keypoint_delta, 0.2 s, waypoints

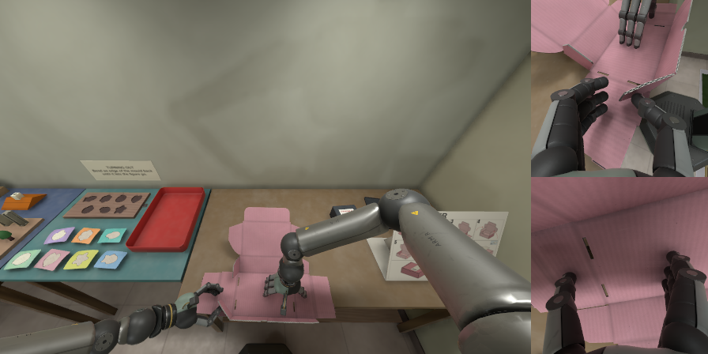R 76 784 221, 0 100 2, -99 -1 16, 126, tips 0 -76 145, 23 74 147, 0 74 147, -23 74 147. L -171 753 184, 73 56 39, 34 19 -92, 33, tips 0 27 145, 23 -24 147, 0 -24 147, -23 -25 147. Base. Head 0 41. Camera 801, 0 66 75, 100 0 0

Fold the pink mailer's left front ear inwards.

R500510498493499501512502499t500512504i500485505m500497501r500499501 L534499508494501514489497511t500500501i500500500m500500501r500500501 B500500500 E500501
